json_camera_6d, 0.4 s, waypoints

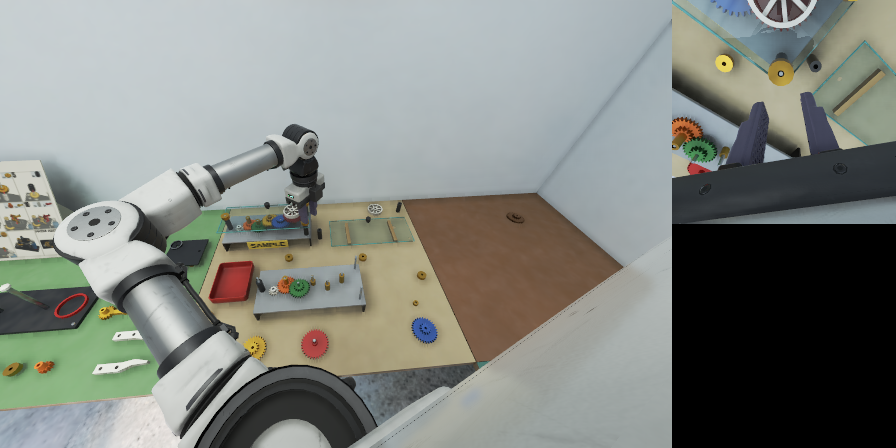R -80 -26 663, 0 71 70, 55 -59 59, 32. Base. Camera 594, 0 -71 -71
{"arm": {"position": [-0.080, -0.026, 0.663], "rotation": [-0.834, -0.388, 0.393, 0.552, -0.588, 0.591], "gripper": 0.032}, "base": [0.000, 0.000, 0.000]}

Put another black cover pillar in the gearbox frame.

{"arm": {"position": [-0.057, -0.014, 0.728], "rotation": [-0.937, -0.245, 0.248, 0.348, -0.664, 0.662], "gripper": 0.032}, "base": [0.000, 0.000, 0.000]}
